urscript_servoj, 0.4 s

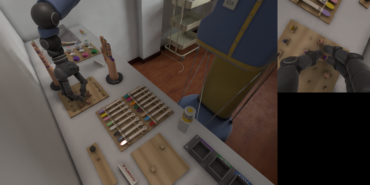R joints 99 41 -111 84 -59 24 107, 880 -225 836, -1 38 -92, 86 47 18, 5, tips 0 -15 176, 15 8 177, -15 16 178. Torso joints 614. Base. Camera 853 332 1365, -32 -58 -75, -85 53 -5
servoj([1.7250, 0.7109, -1.9373, 1.4705, -1.0383, 0.4200, 1.8694])
rq_move(247)
set_thumb([0.000, -0.015, 0.176])
set_index([0.015, 0.008, 0.177])
set_middle([-0.015, 0.016, 0.178])
set_torso([0.614])
set_base([0.000, 0.000, 0.0000])

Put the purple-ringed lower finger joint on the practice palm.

servoj([1.7455, 0.7145, -1.9250, 1.4767, -1.0645, 0.4304, 1.8727])
rq_move(255)
set_thumb([0.000, 0.007, 0.165])
set_index([0.015, -0.006, 0.170])
set_middle([-0.015, -0.004, 0.170])
set_base([0.000, 0.000, -0.0001])
